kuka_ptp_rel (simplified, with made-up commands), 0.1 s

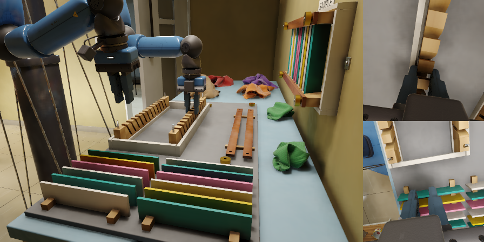R joints 1 -12 123 9 -110 -89, 350 -189 189, 0 14 -99, 100 2 1, 18. L joints -17 7 83 0 -90 -73, 457 98 77, -1 0 -100, -100 0 1, 22. Torso joints 831. Base. Camera 667 -728 328, -28 90 -32, 96 28 -3

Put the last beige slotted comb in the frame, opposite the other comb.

R: PTP_REL {A1 -0.02, A2 0.08, A3 -0.08, A4 0.00, A5 -0.02, A6 0.02}
L: PTP_REL {A1 0.04, A2 0.01, A3 -0.15, A4 0.01, A5 0.12, A6 -0.04}
L: GRIP(36.7)
